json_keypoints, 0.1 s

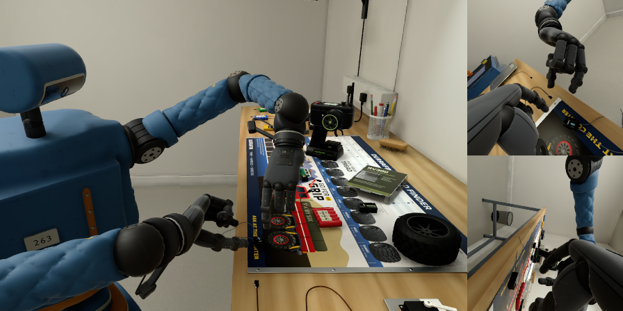R 524 218 972, 39 81 -44, -84 51 20, 28, tips 17 15 124, 26 77 125, 6 44 75, -13 41 67. L 540 313 976, 0 -1 -100, -52 85 -1, 48, tips 17 -2 123, 28 -90 125, 6 -44 74, -13 -40 67. Camera 907 -132 1333, -69 63 -37, 68 73 -3
{"right": {"points": [477.2, 120.8, 1024.8, 544.0, 205.6, 967.1, 503.4, 230.3, 976.8], "thumb": [16.6, 15.4, 123.9], "index": [26.3, 77.2, 125.3], "middle": [5.6, 43.6, 74.8], "ring": [-13.1, 40.6, 67.1]}, "left": {"points": [539.7, 314.1, 1096.1, 522.4, 342.6, 975.9, 558.2, 284.4, 976.4], "thumb": [16.6, -2.1, 123.3], "index": [27.5, -90.1, 125.2], "middle": [5.6, -43.7, 74.4], "ring": [-13.1, -40.4, 66.6]}}

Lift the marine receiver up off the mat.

{"right": {"points": [477.2, 160.7, 1017.7, 544.2, 245.5, 960.3, 504.0, 270.1, 969.8], "thumb": [17.1, 15.1, 123.7], "index": [26.1, 76.4, 124.7], "middle": [5.6, 43.6, 75.3], "ring": [-13.2, 40.6, 67.2]}, "left": {"points": [542.4, 325.6, 1097.5, 520.8, 350.8, 977.3, 565.1, 299.2, 977.8], "thumb": [16.7, -2.2, 123.3], "index": [27.4, -90.3, 125.2], "middle": [5.6, -44.1, 74.1], "ring": [-13.3, -40.6, 66.5]}}
